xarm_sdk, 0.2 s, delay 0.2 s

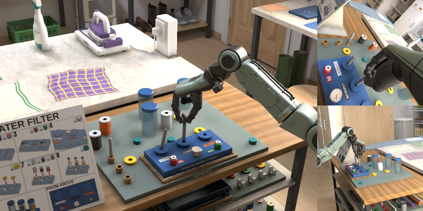R 493 241 161, 3 3 -100, 79 61 4, 1, tips 19 46 148, 31 67 150, 8 65 149, -13 51 68. Base. Camera -564 955 927, 75 -44 -49, -50 -87 0
arm.set_servo_cartesian([493.1, 241.4, 160.5, 177.6, -0.2, 127.3])
arm.set_gripper_position(7)
arm.move_thumb(19.4, 46.0, 147.9)
arm.move_index(30.9, 67.2, 149.6)
arm.move_middle(8.3, 64.8, 149.4)
arm.move_ring(-13.5, 51.4, 67.7)
base.move(0.0, 0.0, 0.0)

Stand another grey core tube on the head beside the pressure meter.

arm.set_servo_cartesian([494.9, 241.0, 153.7, 177.6, -0.2, 127.3])
arm.set_gripper_position(0)
arm.move_thumb(20.1, 53.7, 145.7)
arm.move_index(29.5, 62.3, 147.9)
arm.move_middle(8.1, 61.6, 148.0)
arm.move_ring(-13.4, 51.0, 67.9)
